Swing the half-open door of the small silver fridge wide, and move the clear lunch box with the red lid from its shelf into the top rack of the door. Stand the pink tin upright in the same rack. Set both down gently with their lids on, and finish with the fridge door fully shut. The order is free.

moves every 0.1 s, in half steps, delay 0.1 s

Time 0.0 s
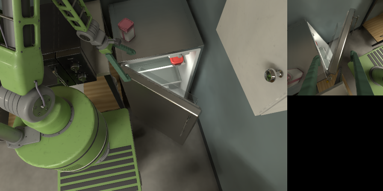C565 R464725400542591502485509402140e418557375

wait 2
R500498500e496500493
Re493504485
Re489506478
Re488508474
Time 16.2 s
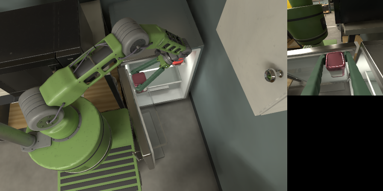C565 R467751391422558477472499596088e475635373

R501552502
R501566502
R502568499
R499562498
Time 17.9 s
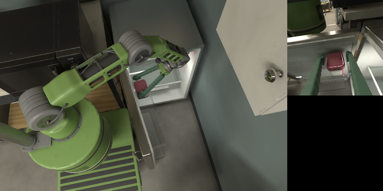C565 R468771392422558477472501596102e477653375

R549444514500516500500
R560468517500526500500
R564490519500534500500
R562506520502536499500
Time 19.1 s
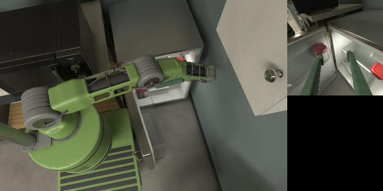C565 R503768408427559534541498591114e488664353

R536540535506536500500
R533542538506536500500
R533546538506538500500
R533546538506538500500
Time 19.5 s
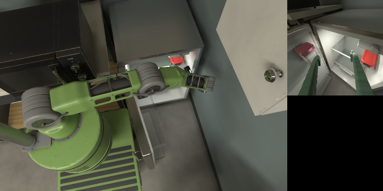C565 R511777416438556555564496577138e490671349

R530546538504536502500
R530548538504536502500
R531546539506538500500
R530546540504538502500
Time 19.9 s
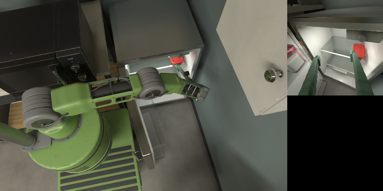C565 R518787425454553572583495556138e490675346

R530548540504538502500
R530548540504536502500
R530548540504536502500
R528546542504538502500
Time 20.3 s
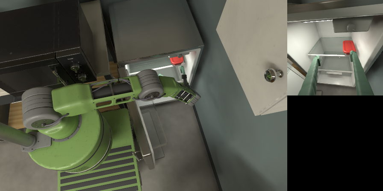C565 R524798434474549583595496531138e489680347

R528546542504538502500
R530548540504536502500
R530548540504536502500
R527546540503538500500
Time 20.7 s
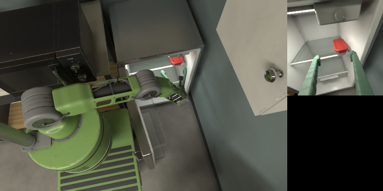C565 R531809443497546589600499504138e486687351

R525544539503536500500
R522538531501530502500
R517528523501522502500
R509514513502514499500
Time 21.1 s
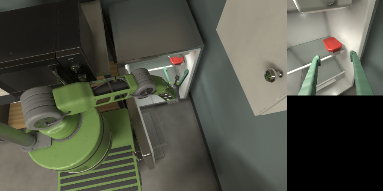C565 R536818450517545588598500481138e481695358

R502504506502506499500
hold
R500498500
hold
hold
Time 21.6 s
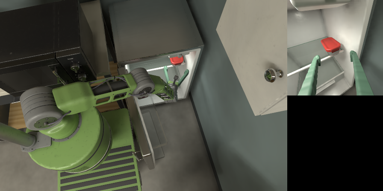C565 R537819451521544587597500476138e479697360

R499504530500498500486
R501510557
R502514567
R504508563
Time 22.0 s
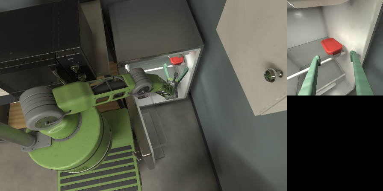C565 R537820459520544587597501478138e476700362

R503506558
R505506554
R505504543
R503500534
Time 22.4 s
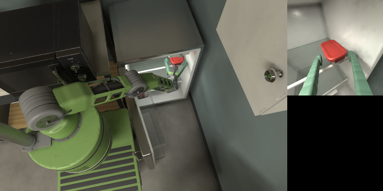C565 R537821472520545587598501478124e469711366

R503498519
R501500504
hold
R500500500502500499460
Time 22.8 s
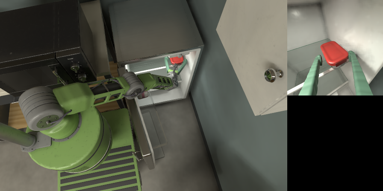C565 R538821475520544587597500477124e465715366

R500500500500500500460
R500502500500500500460
hold
hold
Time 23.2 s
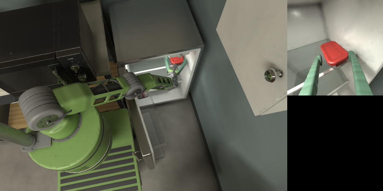C565 R538821475520544587597500478124e465716366

R500500500500500500460
R500500500500500500460
R500500500500500500464
hold
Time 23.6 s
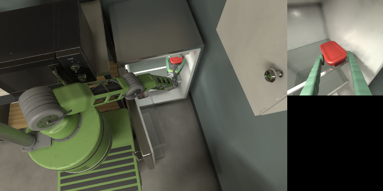C565 R538821475520544588597500477105e465716366

hold
hold
hold
R492496491498506501500
R485494479497512500500
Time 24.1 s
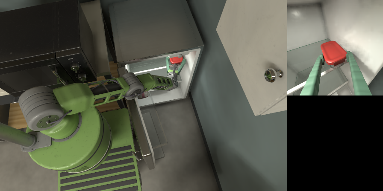C565 R538821475520544588597500478103e465716366

R482492473496512501500
R482492470494512502500
R481496466490516504500
R481502469488516505500
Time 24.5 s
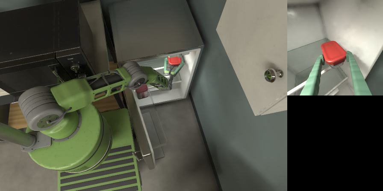C565 R534820469529546584595500468102e471698372

R486508478490512506500
R492510488493506504535
hold
R499502498
